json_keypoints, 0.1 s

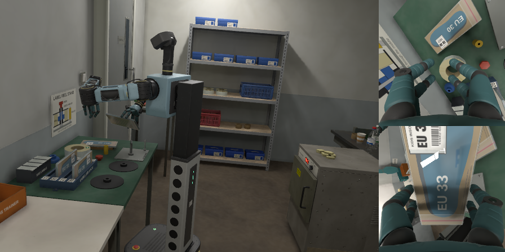R 354 -62 1013, 6 75 -65, -1 -66 -75, 100, tips 19 -58 131, 19 58 131, -19 58 131, -19 -59 132. L 527 97 1064, 20 -6 -98, -96 19 -21, 26, tips 19 21 131, 19 -21 131, -19 -21 131, -19 21 131. Base. Camera -783 1649 1533, 36 -90 -25, -92 -39 8
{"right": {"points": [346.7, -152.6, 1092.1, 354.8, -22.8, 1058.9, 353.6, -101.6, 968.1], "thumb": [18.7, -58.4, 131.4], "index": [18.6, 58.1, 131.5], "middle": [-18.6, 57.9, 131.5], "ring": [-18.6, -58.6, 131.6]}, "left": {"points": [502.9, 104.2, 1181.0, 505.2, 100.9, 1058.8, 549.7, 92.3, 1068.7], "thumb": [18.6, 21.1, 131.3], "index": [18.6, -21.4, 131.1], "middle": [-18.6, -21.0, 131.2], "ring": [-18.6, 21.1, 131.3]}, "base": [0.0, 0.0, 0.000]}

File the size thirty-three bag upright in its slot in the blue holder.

{"right": {"points": [338.5, -80.9, 1093.0, 348.4, 45.9, 1061.2, 345.4, -19.0, 977.7], "thumb": [18.7, -54.1, 132.4], "index": [18.6, 51.2, 132.7], "middle": [-18.6, 51.0, 132.8], "ring": [-18.6, -51.9, 133.1]}, "left": {"points": [489.3, 126.4, 1216.0, 485.2, 103.2, 1096.1, 530.7, 109.4, 1102.3], "thumb": [19.1, 20.5, 131.9], "index": [18.6, -21.2, 131.1], "middle": [-18.6, -21.1, 131.2], "ring": [-18.6, 21.2, 131.2]}}
